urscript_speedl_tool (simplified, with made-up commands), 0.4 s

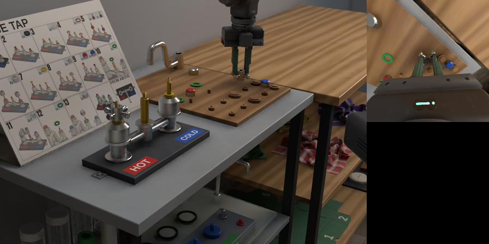R 170 490 1512, 0 100 0, 99 0 16, 23. Base. Camera 546, 1 40 92, 100 -1 0

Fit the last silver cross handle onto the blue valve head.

speedl(in_tool([-0.148, -0.121, -0.092, -0.01, 0.00, -0.04]), a=5)
rq_move(255)
set_base([0.000, 0.000, 0.000])
